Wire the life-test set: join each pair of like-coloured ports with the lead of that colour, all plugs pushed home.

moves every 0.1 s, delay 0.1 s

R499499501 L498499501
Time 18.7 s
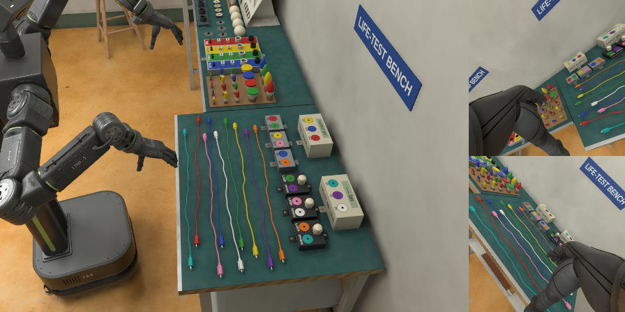C545 R442709448500600500595500532081t513490603i518589604m503590605r489590602l476588586e362693403 L442672553500600500405500468081t513510603i518411604m503410605r489410602l476412586e361624595

Lm500501500
Li498500500m500516499r500509501l500502501
Li497500500m500537488r500536496l502520506
Li496500500m501547468r502554473l505545497
R498499500 Li497500500m502536463r502545457l506552473
Lm501517472r502521461l504534460
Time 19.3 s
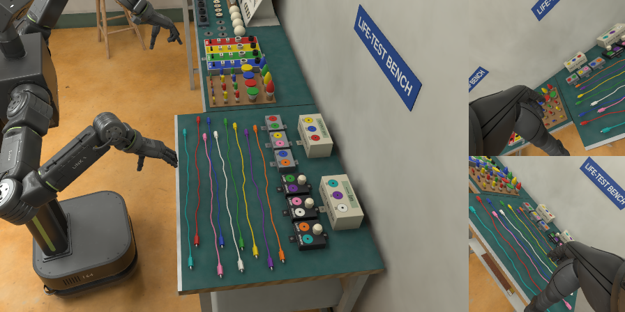C545 R442709448500600500595500532081t513490603i518589604m503590605r489590602l476588586e362693403 L442672553500600500405500468063t513510603i514411604m504459578r491463579l480456583e361624595

Li499500500m501504488
Lm500501494l500500487
Lm500500496r500500498l501500498
Rm500499500 Lr500500498l500500498
Ri498500500m500484499r500491501l500498501
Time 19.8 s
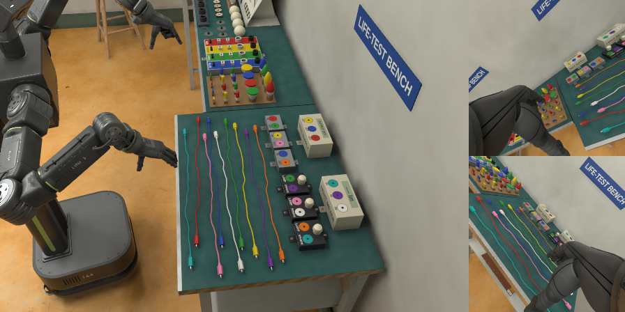C545 R442709448500600500595500532081t513490603i518589604m503589605r489590602l476588586e362693403 L442672553500600500405500468061t513511603i513411604m505463563r491467558l482468552e361624595

Ri496500500m500463488r500464495l502480506 Lr500500498
Ri496500500m501453468r502446473l505455497
Ri497500500m502464463r502456456l506448473
Rm502483472l504466460
hold
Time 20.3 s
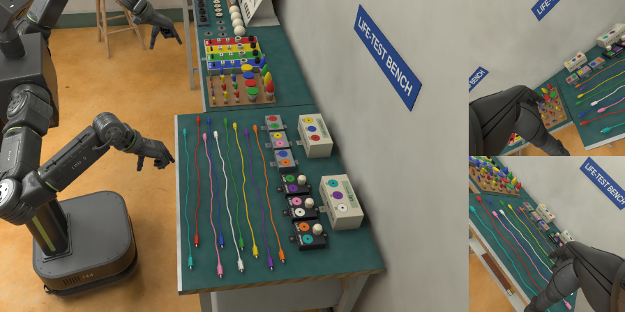C545 R442709448500600500595500532061t513490603i513589604m505537569r491533564l482532565e362693403 L442672553500600500405500468061t513511603i513411604m505463562r491467556l482468550e361624595

Rm500498494l500500487
Rm500500496r500500498l501500498
R499498501r500500498l500500498 L499498500
R499494501e501494500 L499494500e501495499
R499487501r500500498l500500499e500488500 L499488501e501489499
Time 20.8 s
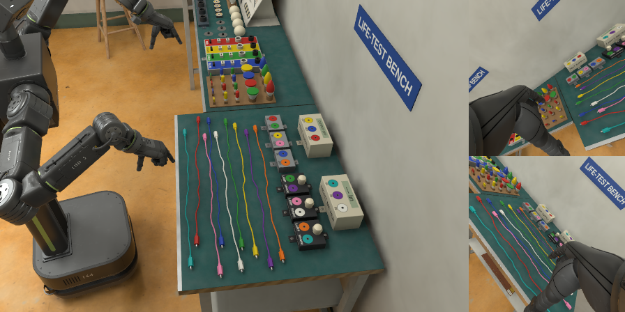C545 R442708448500600500595500532061t513489603i513589604m505537562r491533558l482532551e362692403 L442671553500600500405500468061t513511603i513411604m505463562r491467556l482468550e361624595

R499481501l500500499e500481500 L498481501e501481500
R498475501e500476500 L498476501e501477500
R498470501r500500499e501473500 L498470501e501474499
R498466500e502472500 L498467501e500473499
R499468500r500501499e502472500 L498468501e500473499
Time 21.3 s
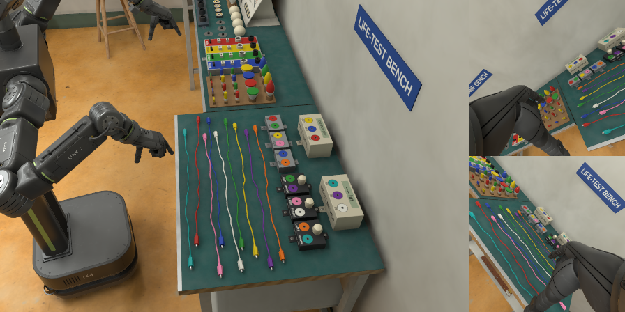C545 R442699448500600500595500532061t513489603i513589604m505537562r491533556l482532550e362685403 L442662553500600500405500468061t513511603i513411604m505463562r491467556l482468550e361616595

R499471500e501473500 L499471501e501474499
R499473501e501473500 L499473501e501475499
R499474501e500474500 L499475501e501475499
R498474501e500474500 L498474501e501475499
R498474501e500475500 L498475501e501475499
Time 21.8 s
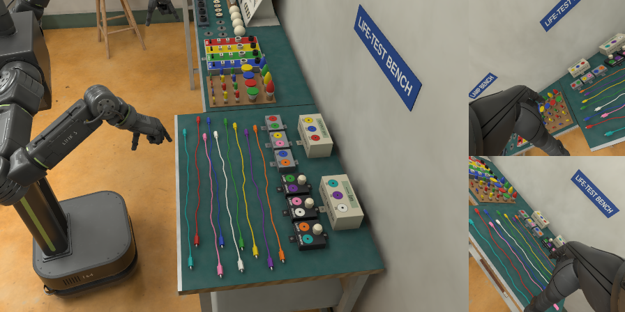C545 R442687448500600500595500532061t513489603i513589604m505537562r491534556l482532550e363673403 L442650553500600500405500468061t513511603i513411604m505463562r491467556l482468550e361605595

R498474501e500475500 L498474501e501475499
R499473501e501474500 L498473501e501475499
R499474500e500474500 L499474500e502475499
R499472500e500473500 L499473500e502475499
R498473500e500474500 L498474501e501475499
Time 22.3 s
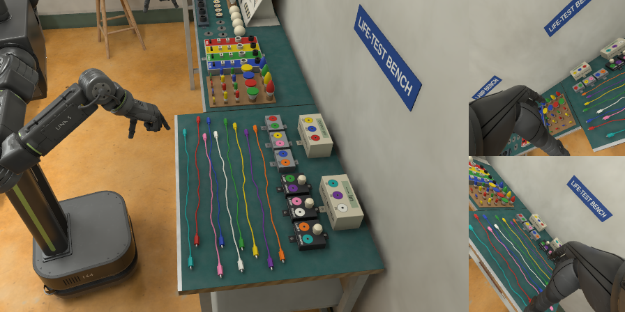C545 R442674448500600500595500532061t513489603i513589604m505537562r491534556l482532550e363660403 L442638553500600500405500468061t513511603i513411604m505463562r491467556l482468550e361591595

R498474501e500475500 L498474501e501475499
R498475501e500475500 L498474501e501475500
R498474501e500474500 L498474501e501474499
R499473501e500473500 L498474501e501474499
R499474501e500474500 L498475501e501475499
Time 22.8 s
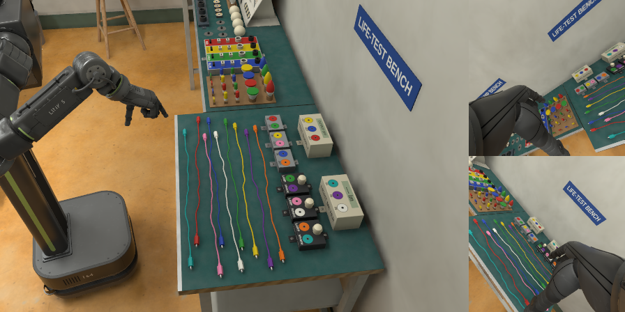C545 R442664448500600500595500532061t513489603i513589604m505537562r491534556l482532550e363651403 L442628553500600500405500468061t513511603i513411604m505463562r491467556l482468550e361582595

R499478501e499475500 L498478501e502476500
R498484501e498479500 L498484501e502480500
R498490501 L498490501e502487499
hold
hold
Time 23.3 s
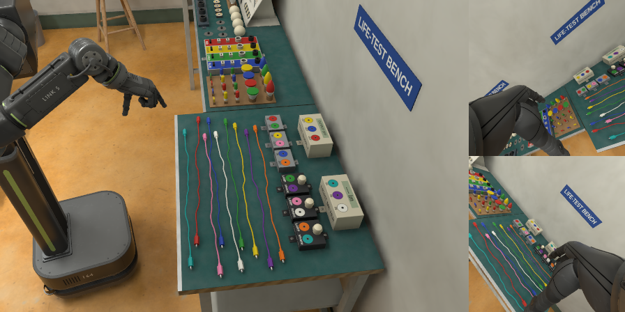C545 R442657448500600500595500532061t513489603i513589604m505537562r491534556l482532550e362641403 L442620553500600500405500468061t513511603i513411604m505463562r491467556l482468550e361572595

hold
B501499500
B506495498
B514488495
B524480492
B532472490
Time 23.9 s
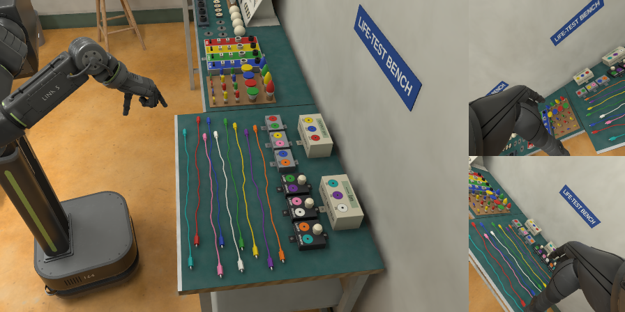C545 R444656447500600500595500531061t513489603i513589604m505537562r491534556l482532550e364641401 L444620552500600500405500469061t513511603i513411604m505463562r491467556l482468550e365572593

B539466488
B544461486
L501500499 B548458484
B550456484
B550456484
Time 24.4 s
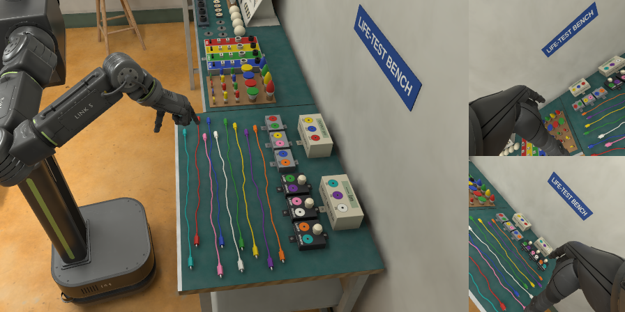C545 R467657429500600500596500527061t513489603i513589604m505537562r491534556l482532550e384641388 L473620534500600500404500473061t513511603i513411604m505463562r491467556l482468550e394572580

B549457484
B545460485
B541465487
B534470489
B527477491
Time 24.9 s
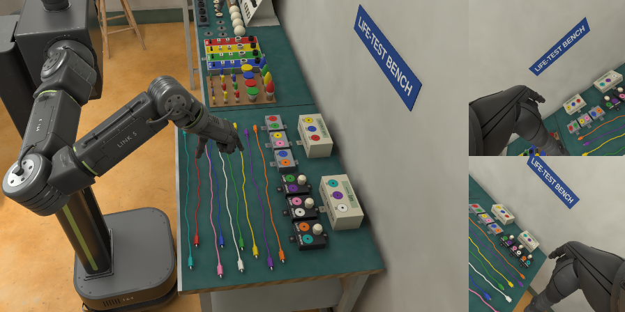C545 R494657405499600500598500521061t513489603i513589604m505537562r491534556l482532550e410641369 L506621510500600500402500479061t513511603i513411604m505463562r491467556l482468550e431572560

B518484494
B509493497
B506496498
B512493497
B524485494
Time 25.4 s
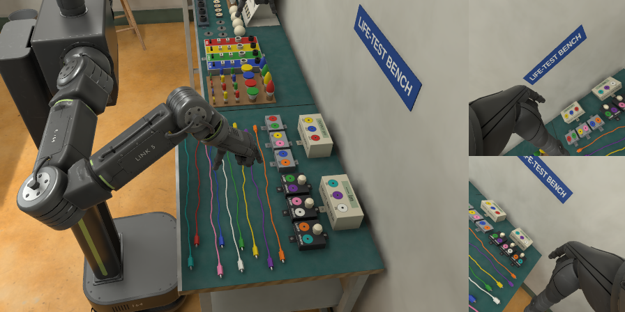C545 R500657399500600500598500519061t513489603i513589604m505537562r491534556l482532550e414641365 L514620504500600500402500481061t513511603i513411604m505463562r491467556l482468550e438572557

B536477490
B545472487
B550468486
B552467486
B551467486
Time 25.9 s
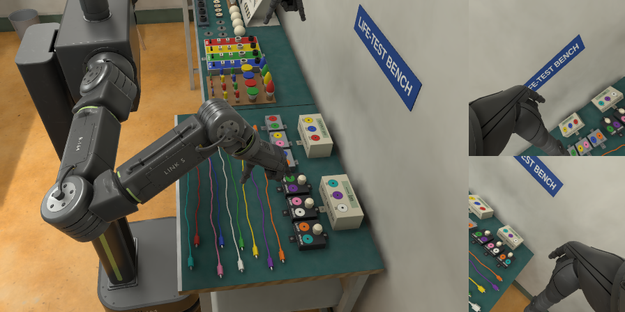C545 R521657385499600500599501515061t513489603i513589604m505537562r491534556l482532550e436641353 L540621488499600500401500485061t513511603i513411604m505463562r491467556l482468550e469573542

B548470486
B542474488
B533479491
B522486494
B510493497
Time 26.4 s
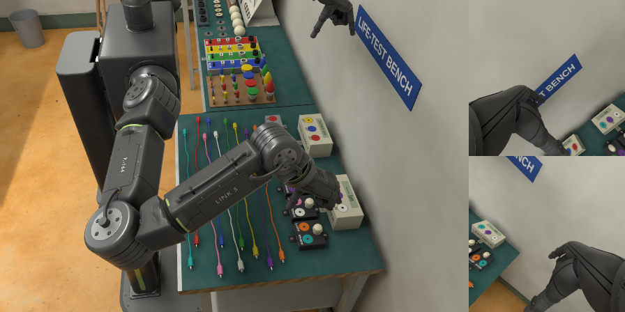C545 R539657370500600500599500511061t513489603i513589604m505537562r491534556l482532550e450641343 L562620473500600500401500489061t513511603i513411604m505463562r491467556l482468550e490572532

hold
hold
hold
hold
hold
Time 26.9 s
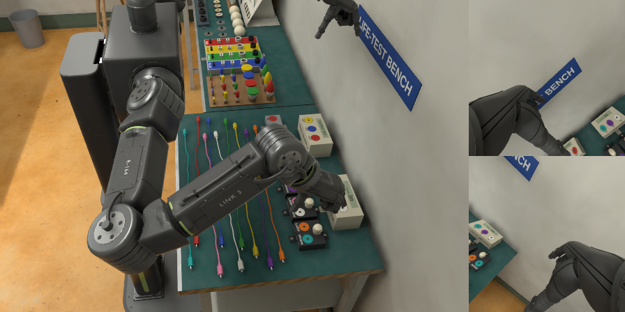C545 R539656369500600500599500510061t513489603i513589604m505537562r491534556l482532550e452641342 L562619472500600500401500490061t513511603i513411604m505463562r491467556l482468550e493572530

hold
hold
hold
hold
Le508507503
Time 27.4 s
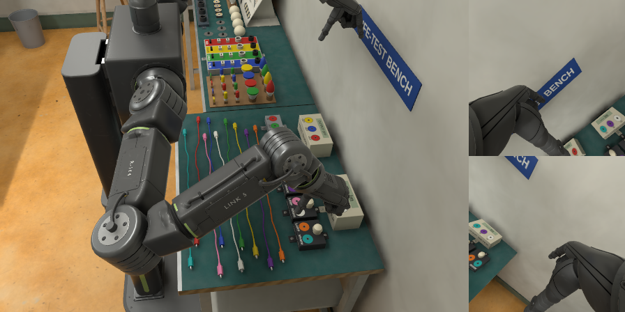C545 R541657369500600500599500510061t513489603i513589604m505537562r491534556l482532550e453641342 L564620471500600500401500489061t513511603i513411604m505463562r491467556l482468550e493572530

L500501500e516515509
Le522522513
R500500501 Le524525514
L499499502e519521510
hold
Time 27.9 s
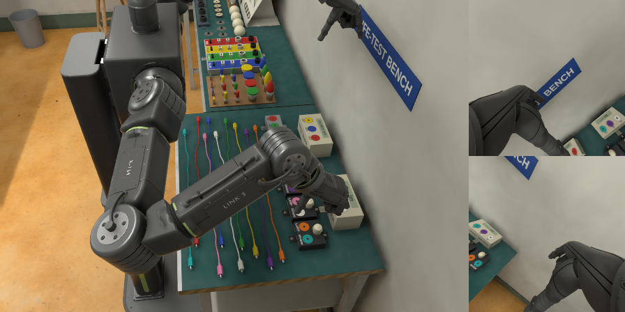C545 R541657368500600500599500510061t513489603i513589604m505537562r491534556l482532550e453641342 L564621471500600500401500490061t513511603i513411604m505463562r491467556l482468550e500578534

hold
hold
hold
hold
R498508506500500496500t500502500i500499500 L494509504501503497500t500498501i500502501e496498505
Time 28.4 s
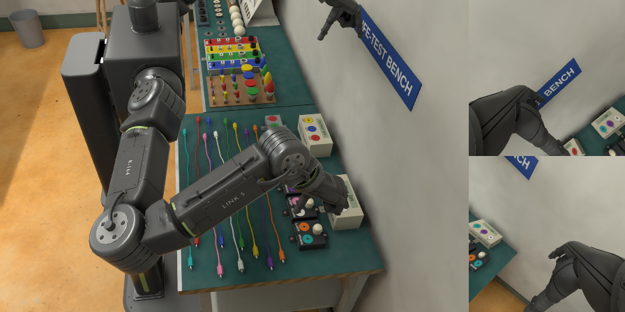C545 R541657368500600500599500510061t513489603i513589604m505537562r491534556l482532550e453641342 L564620471500600500401500490061t513511603i513411604m505463562r491467556l482468550e502581535

R495517510501500492500t500507501i500494501e485518504 L488520507501505494500t500493501i500507501e493497514
R493524514501500489500t500512501i500488501e479528506 L481534513501509490500t500488501i500511501e491500526
R492525515502500488500t500515501i500485501e478532509 L477544519500511488500t500488501i500511501e492505535
R493526516501500487500t500513500i500486500e478534511 L478550526499512487500i500512500
R494526516501500487500t500512500i500487500e477535514 L480551530498511488500t500496499i500513500
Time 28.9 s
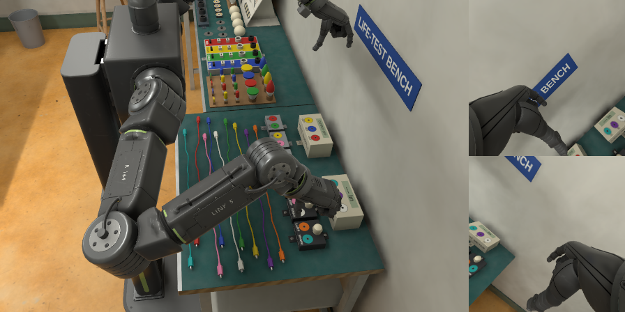C545 R540664372511599501599489510044t513501605i513577605m505537562r491534556l482532550e447649344 L560630474510599501401510498046t513501605i513422605m505463562r491467556l482468550e499581543

R495527515501500487500t500513500i500488500 L482551532497510489500t500497498i500511500
R494527515502500488500t500513500i500489500 L482551533497508490500t500492499i500512500
R494527514502500488500t500503500i500497500 L482552532497507490500t500490500i500505500
R493527514501500488500t501510498i501490498m500500498r500500498l501501498 L482552530497506490500t500489500i500505500
R493527514500500488500t500501500i500498500m499500500r501500500l501500500 L482553528498505490500t500489500i500504500e502542531
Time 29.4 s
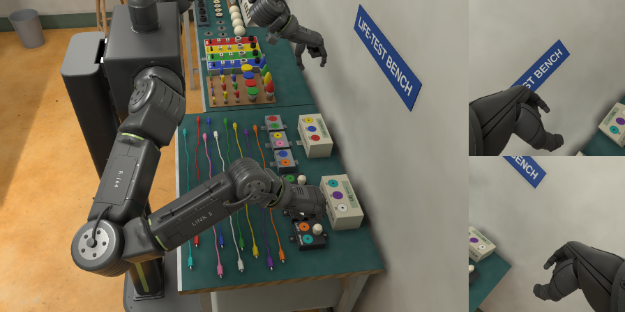C545 R539677379531595503595469510018t513518605i513560605m505537562r491534555l482532550e434664352 L552655489528596494405529512025t513489605i513439605m505463562r491467556l482468550e498595565

R493527514499501488500t500502500i500497500m500500501r500499500 L482553526498504491500t500497500i500507499r500499499e502544527
R494527514498502488500t500510498i500491498m500500499r500500499l500500499 L482554524499503492500i500502500r500499500e503546523
R494527514497502489500t500501500i500499500m500500501r499500500l500500501 L481554522500502492500t499497500i499500500e502555523
R495528515495503491500t501509498i501492498m500500499r500501499l500501499 L481555521501501493500t500491498i500507498m500500499r500500499l501499499e498567523
R495528515493504494500t499495501i499506501m500500501r500500501l500500501 L480556520502500493500t500498500i499500500m501500500r500501500e491576525
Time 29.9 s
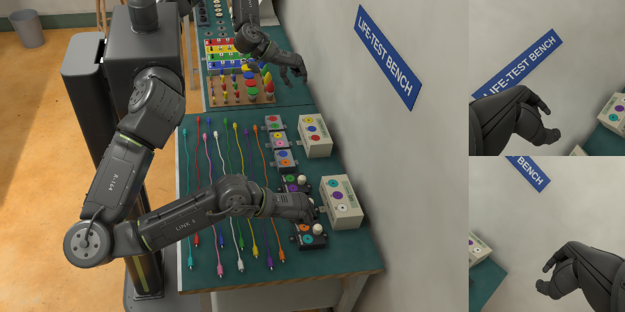C545 R537689384547588499588453509007t513525603i513552604m505536562r491534555l482533549e424677364 L546678499540591490410541516016t513482605i513443605m505463562r491466556l482468550e499617576

R496527516491505498500i499505501 L480556519503500494500t500499500e483578522
R496527515490506501500 L480556518504499494500i500496501m500500501e478574518
R497526515490506503500 L479556517505498495500l500500501e473569514
R497527514490505504500 L479555516506497496500r500499500e471562510
R497527513490505505500 L478556516507496498500e469558505
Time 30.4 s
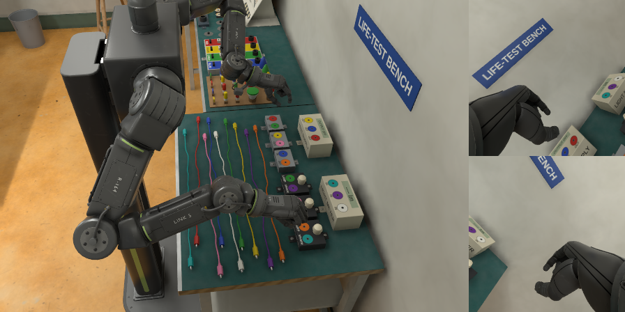C545 R536701390547586483588453508013t512521604i513557605m505536562r492534555l482533550e423689379 L538702507548588496414548517013t513479604i513443605m505463563r492467556l482467550e490648584

R497528513490504506500 L478556516509496499500e469552502
R497527513490504506500 L478555517510495500500e469548498
R498528513490504507500 L478554518512493502500e470545494
R497528512490504507500 L478551519514491504500e470542492
R498528512490503506500 L479548519516490506500e470540489
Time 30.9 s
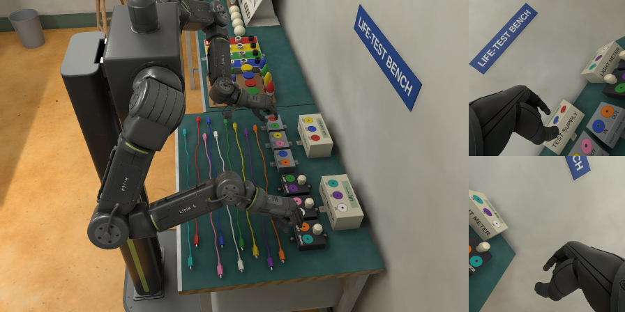C545 R535712395539587469592462509013t512521604i513557605m505536562r492534555l482533550e425696388 L530724515549587510413547517013t513479604i513443605m505463563r492466556l482467550e480665583

R497528512490503506500 L482541519516490507500e465539488
R498528512491503506500e506509518 L485534519516490508500e458539487
R498528512491503507500e508508514 L489527520516489509500e453537484
R498528511490502507500e510506508 L491522520515489510500e452536480
R498529510490502507500e511506505 L493518520515489510500e453534475
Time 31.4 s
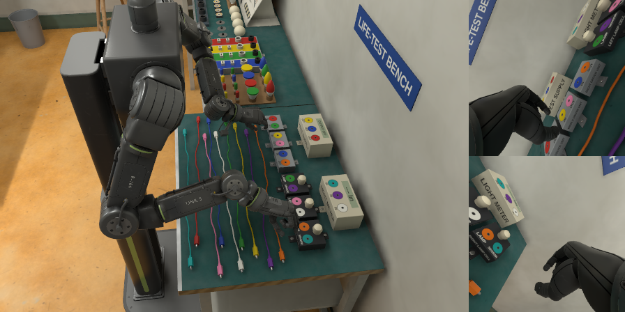C545 R534726400528584453596474509013t512521604i513557605m505536562r492534555l482533550e428701399 L523742525534585539406532513013t513479604i513443605m505463563r492466556l482467550e460685576

R498530509490502507500e511506505 L494515520515489510500e456532470
R498530509490502507500e513506503 L496512520515489511500e459531465
R498529509490502507500e515505501 L498509521514489511500e464529460
R499529508490501506500e514506503 L500508521514489512500e470527456
R499530507490501506500e513506507 L501507521513489512500e477524455
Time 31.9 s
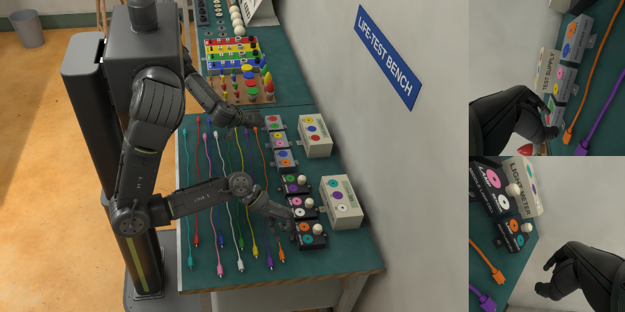C545 R533739404517578440598485509013t512521604i513557605m505536562r492534555l482533550e434703400 L521748535512578561401514502013t513479604i513443605m505463563r492466556l482467550e442698562

R499531506490501507500e515506507 L502508519512491511500e486520458
R500530506490501507500e516506506 L502508516510492509500e494515465
R500527504490501507500e518505502 L503511510507495506500e499510473
R500523503491500506500 L503511506504496503500e501507481
R499514501494500504500 L502509502502498501500e501504489
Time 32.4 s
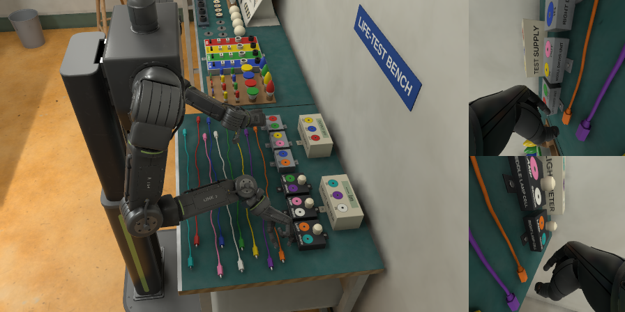C545 R533751406509569428600497509013t512521604i513557605m505536562r492534555l482533550e441706402 L521752543493568573400501491013t513479604i513443605m505463563r492466556l482467550e439705548

L500504501e501502495
R499501500
R499500500
hold
hold
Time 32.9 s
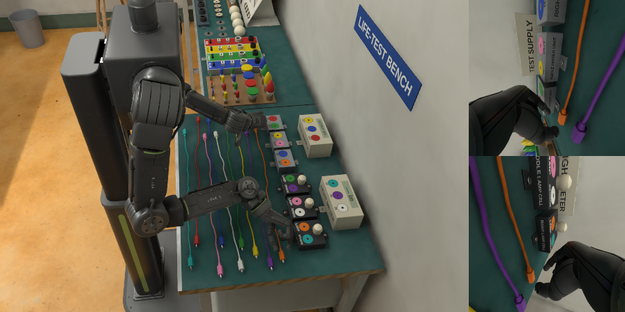C545 R533754406507567426600500509013t512521604i513557605m505536562r492534555l482533550e442706403 L521754544492567574401500489013t513479604i513443605m505463563r492466556l482467550e439705547

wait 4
R499507497500499504500 L499507500500503503500e498501495
R500514495499499506500 L499514500500505506500e496502491
R500517496499499506500 L499517500e495503488
R500515498t500503500i500498500 L499515500500503503500t500497500i500503500e496503488
R500511500t500505500i500496500 L499511500t500495500i500505500e496502489
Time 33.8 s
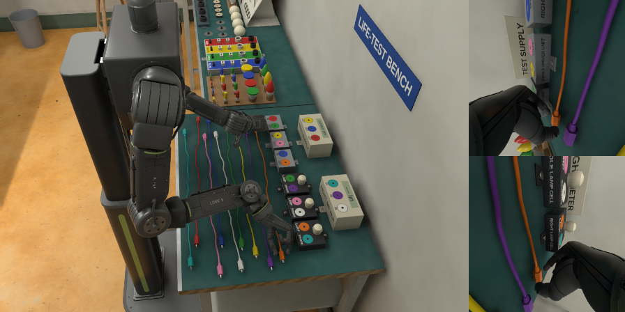C545 R533758405504566425599506510013t512521604i513557605m505536562r492534555l482533550e443706403 L521758544492567574400495493013t513479604i513443605m505463563r492466556l482467550e438706544

R499507500i500496500 L499507500e496502491
Rt500504500i500496500 Lt500496500i500505500
Rt500504500i500495500 Lt500496500i501506500
Ri501495500 Lt500496500i501507500
Rt500504500i501493500 Lt500496500i501508499
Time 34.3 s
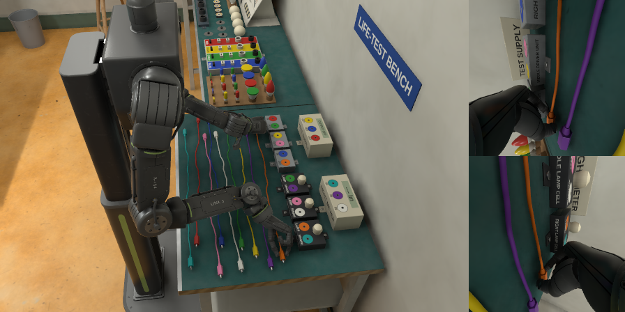C545 R533760405504566425599505511005t512528604i512554606m505536562r492534555l482533550e444707403 L521760544493566574400495495005t513473605i513447606m505463563r492466556l482467550e437706541

Rt500501500 Lt500496499i501508498
R499502499t501508497i502489496m500500499r500500499 Lt501487495i503517494m500500498r500500498l500500498
Rt502517494i504481492m500500497r500500498l500500498 Lt503479491i505525489m500500497
Rt503523490i505474488l501500498 Lt503478490i505527487r500500497
Rt503521491m500500497r500500497 Li505527487m500500497l501500498
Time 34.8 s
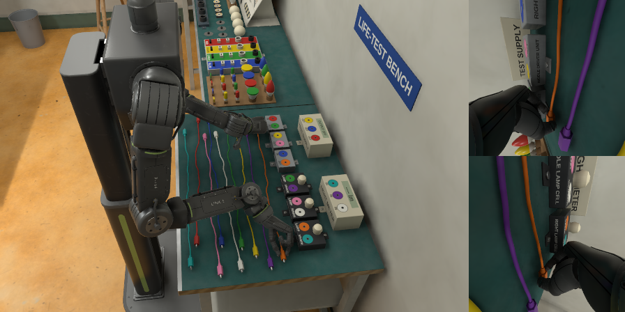C545 R534760405504566425599505511001t513531604i513552606m505537560r492534554l482533548e444707403 L522760544493566574400496495001t513469603i513448606m505463560r492466554l482467549e437707541

Rm500500497l501501498 Lt502480492m500500497r500500498
Rt502519492r500500498 Lr500500498l501500498
R498499499m500500497r500500498l500500498 L497500500m500500497r500500498l500500498
R498495500r500500498l500500498 L497496500e495500495
R498489500504501499500 L497489499496499498500t502480491m500500497r500500498l500500498e489500493
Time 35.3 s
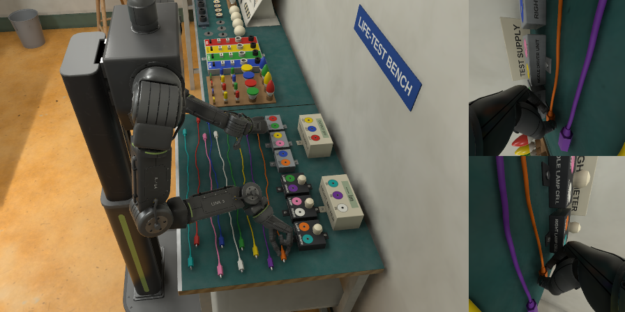C545 R534760405504566425599506511001t513531604i513551606m505537556r492534551l482533546e444707403 L521760544493567574400495495001t513470604i514449606m505463556r492466551l482467546e436707541

R499483500509502495500t501516494i504480492m500500498r500500498l500500498 L498482499492499494500i504525489r500500498e484498495
R499480499514503492500t500510497i502487496m500500498r500500498 L500476497488500490500t501485494i503518493m500500498l500500498
R500479499517504491500t500508497i502489496m500500498r500501498l500501498 L501473496486500489500t500490497i501512496m500499498r500499498l500499498
R500479499519505491500m500501498 L502472494484501488500
R501479499521506491500t500510496 L502472493484501489500t502489496i497513495
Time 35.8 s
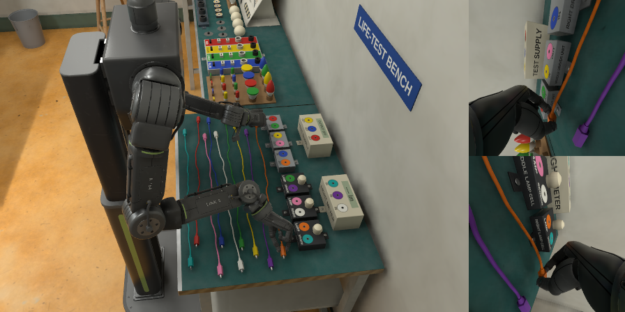C545 R534752405508579440600494506003t513528604i513550605m505537553r492534548l482534543e439705400 L522751542501579562400506494003t512472605i515450606m505462553r492466548l482466543e429705541

R501480500521506491500t500511496r500501499l500501500 L503474491483502489500t503486495r500499499l500499499
R502480500521506491500 L504475490483502490500t503484494i503515494
R502480501521507492500 L505477488482502491500t502482493i503518493
R502480500521507493500 L506479486482503492500t501480492i504520492r499499500
R503481501521508493500 L507482484482503493500t501477490i504522490
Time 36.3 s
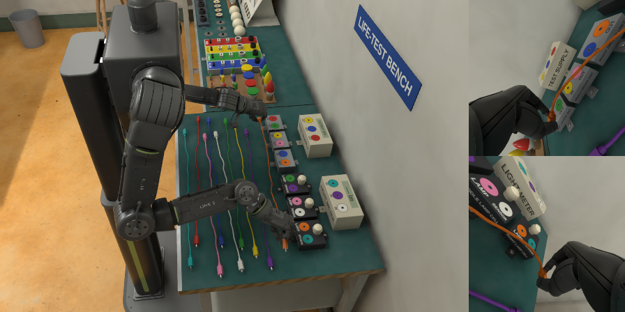C545 R535745406514592463598482494003t513528604i513550605m505538553r492535547l482535543e435703398 L524741537513590541402518494003t514471604i513450606m505462553r492465547l482465542e425703545

R504482502521508493500 L509484482481503493500t502476490i505523489
R504483504521508494500 L510487481481504494500t501476490
R505484505521508494500e498499500 L510489480481504495500
R507486506521509494500 L510492480481504497500
R508488507521509495500e502501502 L511493479480504498500
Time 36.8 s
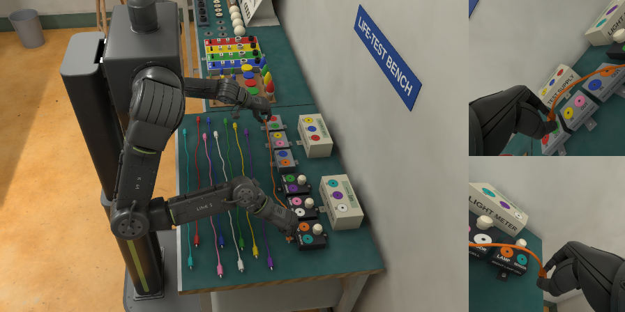C545 R537737409522597494594478474003t513528604i513550605m505538553r492535547l482535543e433703398 L529735527523597511403524493002t514471604i513451606m505462553r491464547l482465542e425702547

R509490508521510495500e505501498 L511495479480504499500
R510492510520510495500e505502501 L512496479480504499500
R510494510520511495500e505503502 L512497479480504500500
R510496511520512495500e505503505 L512498479480504501500
R510498512519513495500e506503504 L512499479480504503500
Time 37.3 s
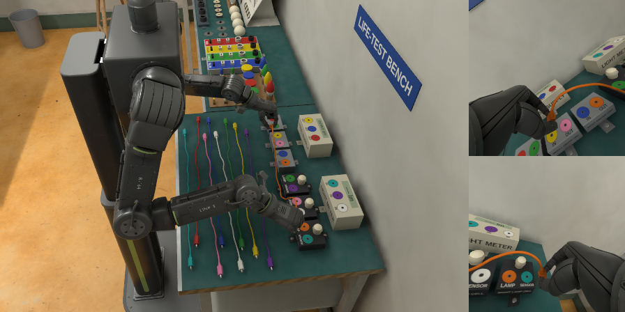C545 R542734414530593520586482453003t513528604i513550605m505538553r492535547l482535543e435704399 L534734517523595481403522492002t514471604i513451606m505462553r491464547l482465542e431703550

R510499512519514495500e507503503 L512501478480503504500
R510502512518514496500t501512496i502491497r499501500e507503503 L512502478480503505500
R510504512517515496500e507503505 L512503478480502505500
R509507512516516496500e507503508 L512505479481501506500
R508510511515517496500e506504511 L512507479481501506500
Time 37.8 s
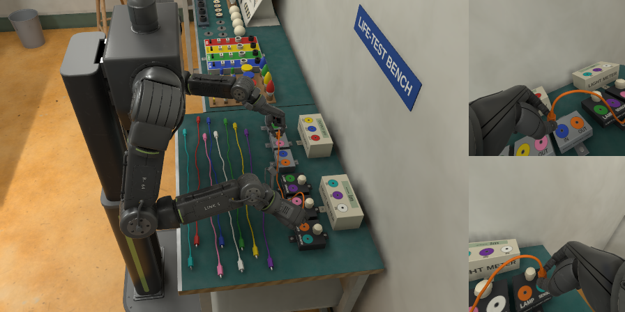C545 R547735420543583535572492432003t513529604i514551605m505538553r491536547l482535543e438705401 L539735506515587453401511490002t514471604i513451606m505462553r491464547l482465542e439703551

R506512510513517496500e505504513 L511510479482501507500
R505514509511516497500e505504515 L510513480483500507500
R504515507507512498500e507503509 L509516482488500505500
R504517506e509502499 L507519483493500503500
R503517504e510500490 L506520486
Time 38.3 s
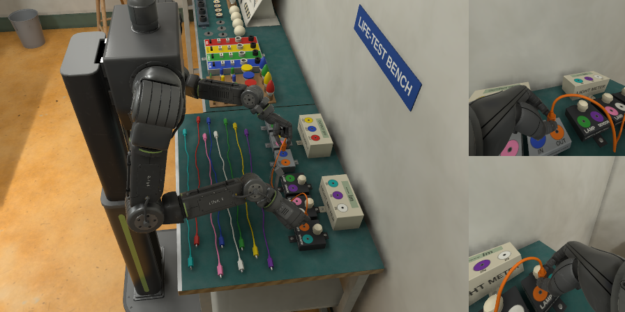C545 R550741423554576537556500417003t513529604i514551605m505538553r491536547l482535543e441706405 L543741497507576435401500490002t514471604i513451606m505462553r491464547l482465542e446705548

R502517503e510499486 L504519490
R500513501e508499488 L502514494
Re504499493
R499502500500500500500
hold
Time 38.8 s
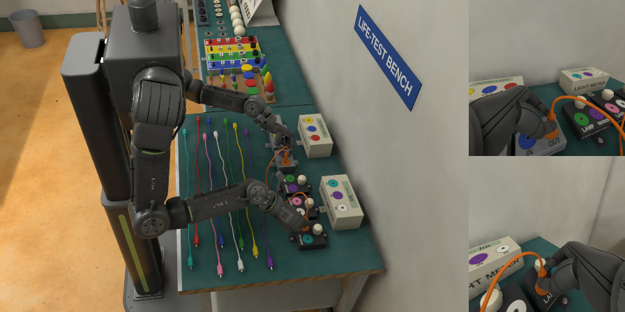C545 R551746424554576537556500417003t513529604i514551605m505538553r491536547l482535543e443706401 L545746494506575435401500490002t514471604i513451606m505462553r491464547l482465542e448706546

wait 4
L498499500
Rt502511497i500490497
hold
hold
Lt500476489
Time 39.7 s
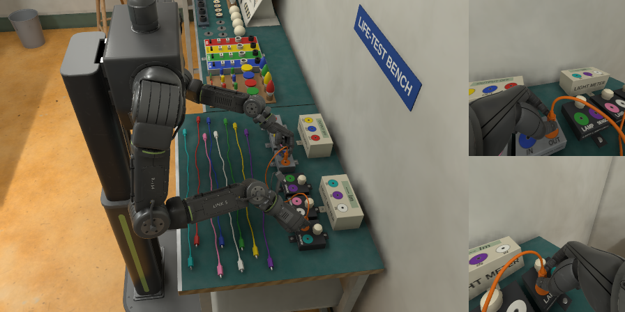C545 R551746424554576537556500417003t514529604i513551605m505538553r491536547l482535543e443706401 L544746494507575435401500490002t514471604i513451606m505462553r491464547l482465542e448706546

hold
R499501500 L500501500
R500502500 L501503500
R500504499 L502505500
R500506499 L501506500
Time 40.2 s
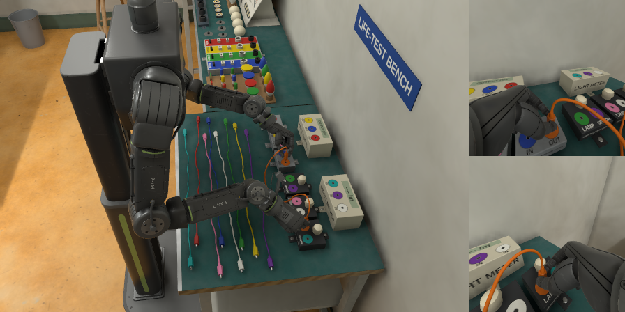C545 R551746424554576537556500417003t515530604i513551606m505538553r491536547l482535543e444706402 L545747494507575435401500490002t512471604i513450606m505462553r491464547l482465542e449706546

R499507500 L499506500
R498506501t499510496 L498505499
R498504501i502488496 L498504500
Rt499512495i503486495
Rt499515495i503483494 L499503500
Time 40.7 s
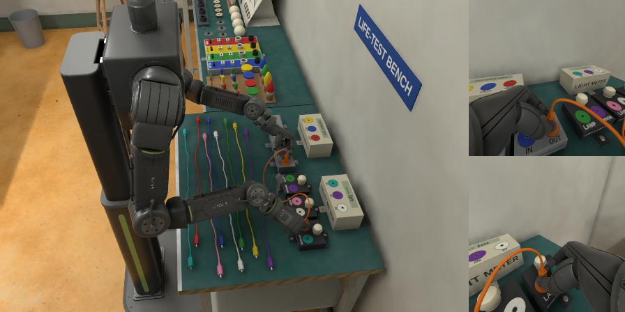C545 R551748424554576537556500417002t515530604i513551606m505538553r491536547l482535543e443706402 L545748494507575434401500490002t513470604i513450606m505462553r491464547l482465542e449706545

R499502501t500517493i503482493
Rt500520492i503480492
Rt501523490i504477489 Lt503476489i505525488
Rt502530484i506469483 Lt504469483i507532482
R499503501t503531483i507468482 L499502499t504467482i507533481
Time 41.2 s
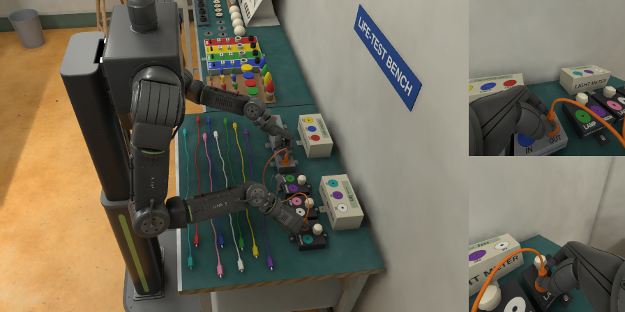C545 R551748424554576537556500417002t514530604i513551605m505538553r491536547l482535543e443706403 L545749494507575434401500490002t513470604i513450606m505462553r491464547l482465542e449706545

R499505501 L498504499
R499508501t502530483 L498507499
R499510502e503501499 L498509499
R499511502e504500496 L498511499
Re504500495 L499510499
